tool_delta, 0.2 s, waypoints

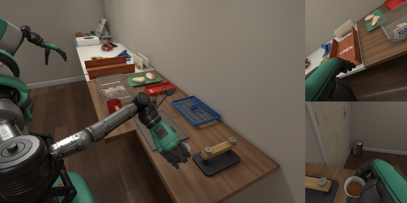R 106 442 393, 55 82 13, 29 -4 -95, 39, tips 15 16 124, 21 70 125, 3 70 125, -12 63 122, -28 90 109. L -637 358 1074, 0 100 0, -76 0 -65, 96, tips 15 12 123, 21 -106 124, 4 -106 125, -13 -107 122, -28 -104 102. Base. Camera 560, 0 53 85, 100 0 0

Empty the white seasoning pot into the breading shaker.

R504447474508500483485t501514498i500492498m500495498r500500500l500500500 L500500500 B500500500
